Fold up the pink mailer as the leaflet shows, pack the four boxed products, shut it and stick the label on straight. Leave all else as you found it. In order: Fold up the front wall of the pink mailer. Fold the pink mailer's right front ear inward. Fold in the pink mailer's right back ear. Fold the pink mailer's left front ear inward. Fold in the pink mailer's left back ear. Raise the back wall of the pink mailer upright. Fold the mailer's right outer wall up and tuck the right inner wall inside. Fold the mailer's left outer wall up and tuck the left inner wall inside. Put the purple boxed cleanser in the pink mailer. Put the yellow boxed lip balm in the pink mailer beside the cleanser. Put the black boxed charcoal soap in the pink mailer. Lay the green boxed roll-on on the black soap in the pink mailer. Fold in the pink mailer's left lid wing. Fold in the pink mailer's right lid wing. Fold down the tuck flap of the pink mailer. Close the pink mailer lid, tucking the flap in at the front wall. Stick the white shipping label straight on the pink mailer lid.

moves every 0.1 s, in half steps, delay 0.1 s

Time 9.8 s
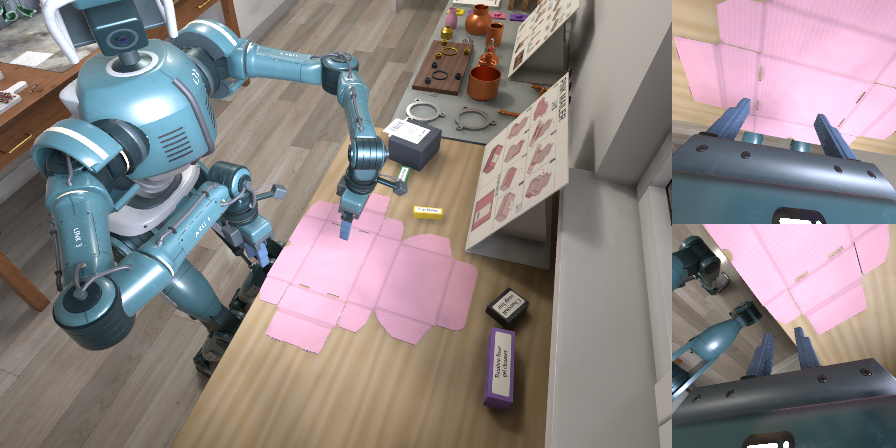C547 R449687398507600495576492435030e407632333 L498692427484599507462501408090e494637497

R536526583498462499500
R536524583499462497500
R527518561501470498500e555502548
R513508528e522500521
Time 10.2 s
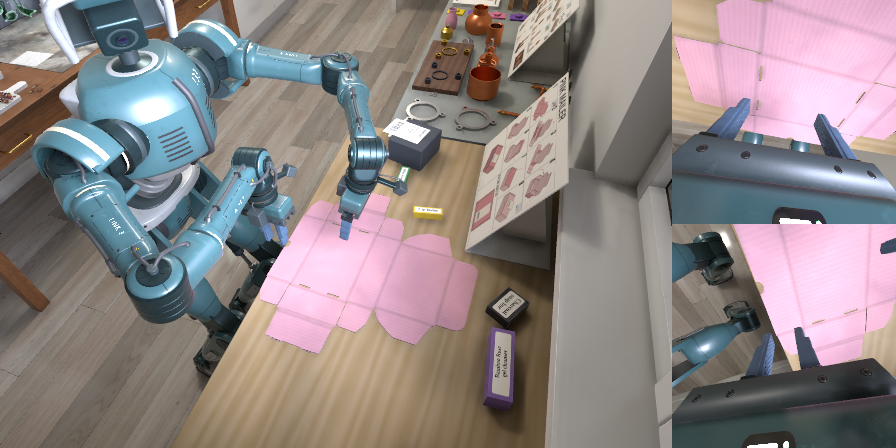C547 R456692416508600496591491458030e426636345 L498692427484598507462501408090e494637497

Re503496503
hold
L500502500
R500500500500500500494 L500500500499500502514
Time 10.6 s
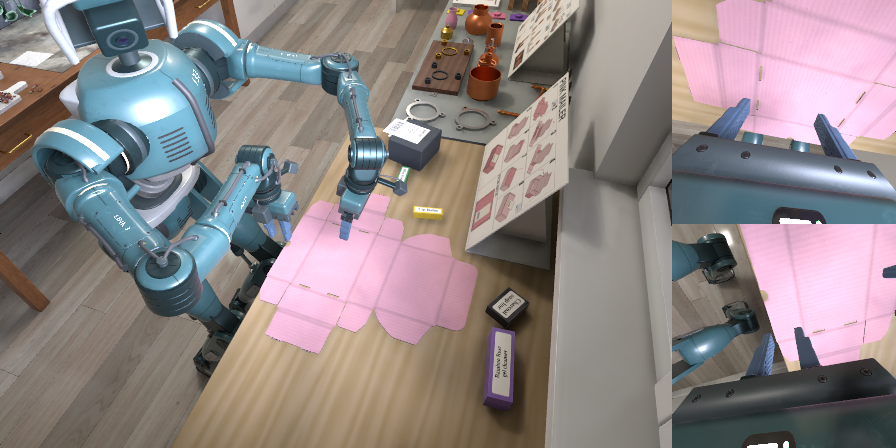C547 R457693417509600497592491461030e429635348 L498692427484598507462501408090e494638497

R495520502 L491524495502500507500
R489550507 L478566490506500517500
R484574509 L473590488509500522500
R481580510 L476592491509500522500
